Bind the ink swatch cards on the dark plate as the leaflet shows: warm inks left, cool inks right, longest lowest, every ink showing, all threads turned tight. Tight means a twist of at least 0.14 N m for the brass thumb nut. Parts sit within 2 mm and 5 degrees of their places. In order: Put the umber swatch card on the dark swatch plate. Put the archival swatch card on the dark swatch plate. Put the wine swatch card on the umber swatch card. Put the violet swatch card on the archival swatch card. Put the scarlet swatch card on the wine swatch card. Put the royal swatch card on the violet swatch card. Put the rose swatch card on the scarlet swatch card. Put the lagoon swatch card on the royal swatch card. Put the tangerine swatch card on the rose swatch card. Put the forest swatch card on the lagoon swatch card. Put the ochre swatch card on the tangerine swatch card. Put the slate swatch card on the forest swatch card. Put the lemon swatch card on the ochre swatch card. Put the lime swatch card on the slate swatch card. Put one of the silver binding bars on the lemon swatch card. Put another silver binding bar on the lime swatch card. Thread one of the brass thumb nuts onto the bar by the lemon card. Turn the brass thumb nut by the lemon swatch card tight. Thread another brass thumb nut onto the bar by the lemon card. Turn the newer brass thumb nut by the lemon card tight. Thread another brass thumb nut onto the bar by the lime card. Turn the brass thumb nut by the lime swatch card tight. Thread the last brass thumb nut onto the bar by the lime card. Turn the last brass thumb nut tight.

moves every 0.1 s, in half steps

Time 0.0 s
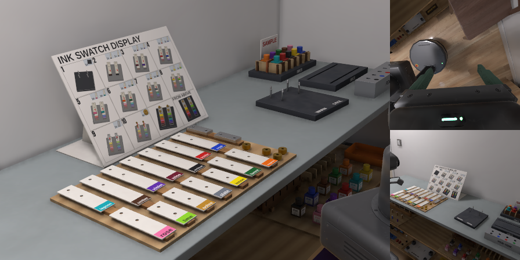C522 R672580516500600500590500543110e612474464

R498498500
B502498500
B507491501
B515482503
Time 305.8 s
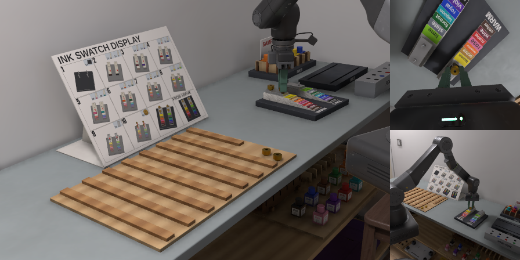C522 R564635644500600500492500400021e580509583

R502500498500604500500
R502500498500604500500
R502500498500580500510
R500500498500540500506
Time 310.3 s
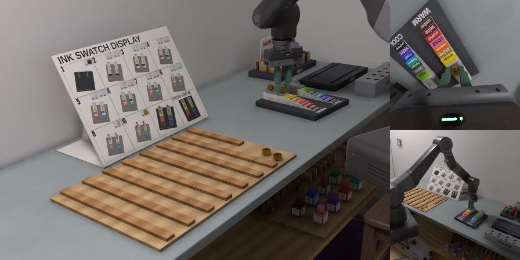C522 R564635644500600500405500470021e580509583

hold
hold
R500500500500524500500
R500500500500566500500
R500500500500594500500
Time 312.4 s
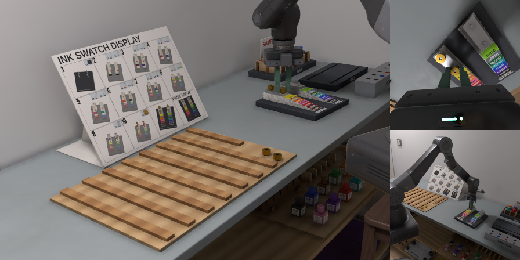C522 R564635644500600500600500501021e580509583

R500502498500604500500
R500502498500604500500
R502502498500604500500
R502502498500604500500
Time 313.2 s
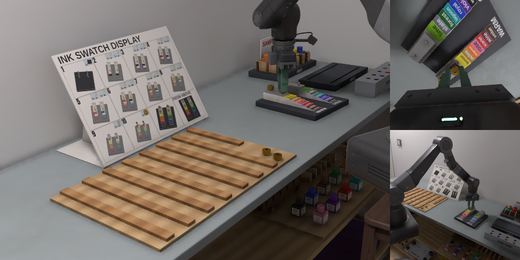C522 R564635644500600500504500400021e580509583

R500504498500606500500
R500502498500606500500
R500502498500606500500
R502502498500584500500
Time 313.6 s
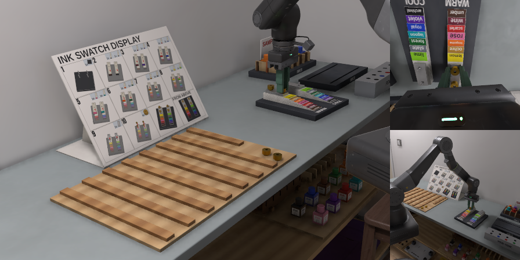C522 R564636644500600500433500425021e580509583

R500502498500542500500
hold
hold
R500500500500500500513
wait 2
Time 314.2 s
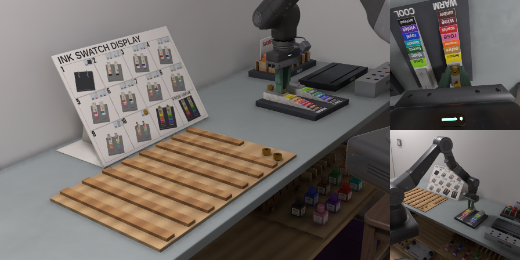C522 R564636644500600500426500433020e580509583

hold
hold
hold
hold
R500492498500498500500
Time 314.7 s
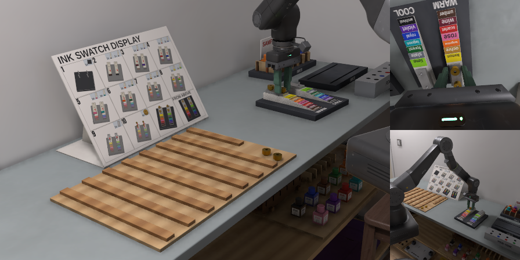C522 R564636644500600500426500433033e580509583

R500482498500492500500
R500476498500468500500
R500474500500442500500
R490484510500422500500
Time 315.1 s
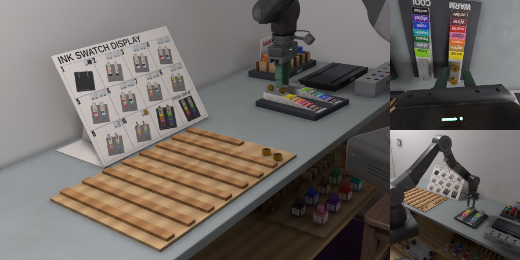C522 R564631645500600500450500414033e581507582

R477494522500410500500
R468500529500406500500
R466498530502406500500
R475500524502414500500
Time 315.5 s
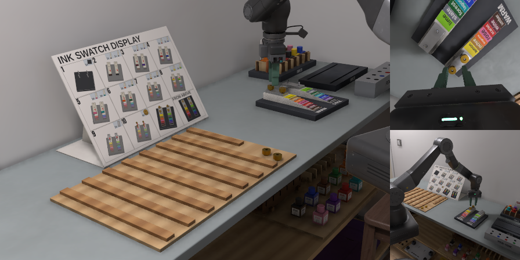C522 R557631651500600500517500401033e578511584

R488504512500426500500
R495512503500454500500
R498520500500480500500
R500518498
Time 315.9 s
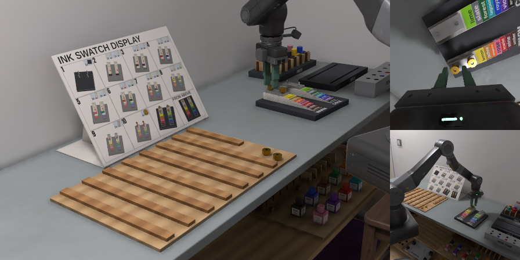C522 R556635652500600500545500410033e576514585

R500508498500500502467
R502502498
R502500498500500500500
hold
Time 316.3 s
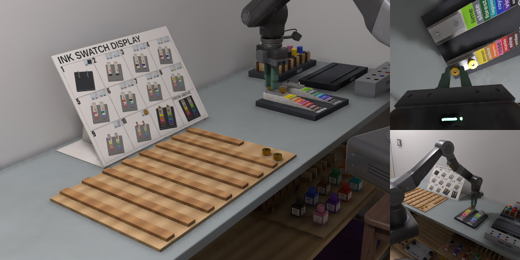C522 R556635652500600500544500410021e576515586

hold
hold
R500498498500508500500
R500498498500546500500
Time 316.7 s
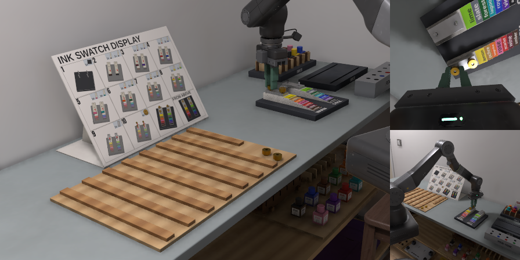C522 R556635652500600500543500410021e576515586

R500498498500588500500
R500498500500608500500
R500498500500612500500
R500498500502612500500
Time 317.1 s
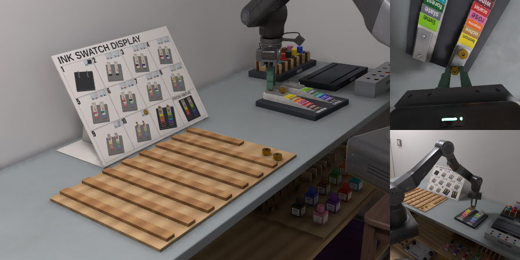C522 R556635652500600499473499404021e576515586

R502498500502604500500
R502498498500566500500
R502498498500526500500
hold
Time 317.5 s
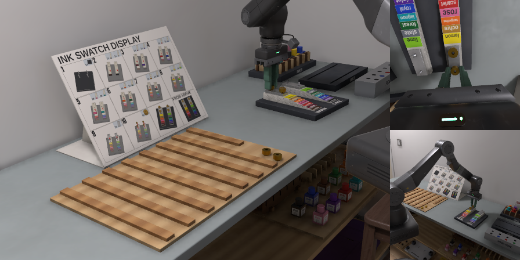C522 R556635652500600500430500428021e576515586

R500498500
R500498500500502500510
R500498500500502500507
hold
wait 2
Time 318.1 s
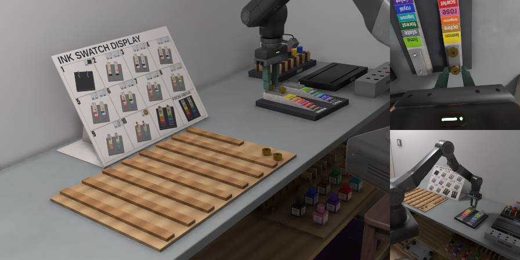C522 R556635652500600500430500429028e576515586

R500494498
R500486498
R501474496500498500500
R502466490500492500504
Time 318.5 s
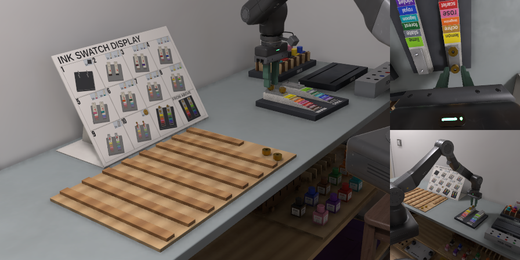C522 R556633652500600500430500429028e577513585

R497470473502476500500
R495480452502456500500
R489490429500432500500
R489496408500412500500
